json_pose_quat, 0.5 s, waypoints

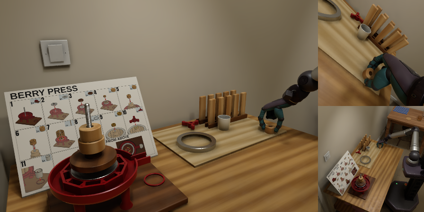R 428 -426 32, 0 0 -100, 99 -17 0, 33, tips 15 21 124, 24 69 125, 6 69 126, -10 40 66, -21 39 59. Base. Camera 187 526 402, 64 -71 -29, -75 -66 -3
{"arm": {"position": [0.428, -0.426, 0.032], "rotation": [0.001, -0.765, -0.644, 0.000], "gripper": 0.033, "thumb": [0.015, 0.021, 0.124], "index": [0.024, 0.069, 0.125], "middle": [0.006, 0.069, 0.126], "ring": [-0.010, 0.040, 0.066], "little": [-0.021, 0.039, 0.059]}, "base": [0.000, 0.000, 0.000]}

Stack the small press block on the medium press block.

{"arm": {"position": [0.429, -0.424, 0.047], "gripper": 0.016, "thumb": [0.015, 0.034, 0.122], "index": [0.023, 0.063, 0.124], "middle": [0.006, 0.061, 0.123], "ring": [-0.010, 0.040, 0.060], "little": [-0.020, 0.040, 0.055]}}
